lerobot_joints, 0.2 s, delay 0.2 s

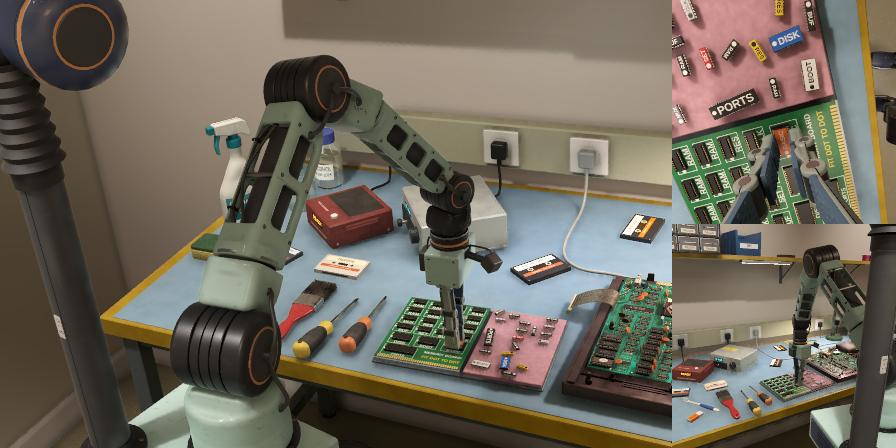R joints -15 44 -18 99 19 41 62, 540 12 864, -1 0 -100, -96 -26 1, 13. Torso joints 377. Base. Camera -585 -769 1815, 65 60 -46, 63 -77 -10
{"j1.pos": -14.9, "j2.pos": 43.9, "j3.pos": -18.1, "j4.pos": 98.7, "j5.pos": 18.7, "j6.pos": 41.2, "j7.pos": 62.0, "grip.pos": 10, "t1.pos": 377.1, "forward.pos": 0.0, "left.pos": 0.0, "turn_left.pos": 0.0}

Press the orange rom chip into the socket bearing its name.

{"j1.pos": -14.2, "j2.pos": 46.8, "j3.pos": -17.2, "j4.pos": 97.7, "j5.pos": 19.5, "j6.pos": 39.6, "j7.pos": 61.5, "grip.pos": 0, "t1.pos": 376.3, "forward.pos": -0.2, "left.pos": 0.0, "turn_left.pos": 0.0}
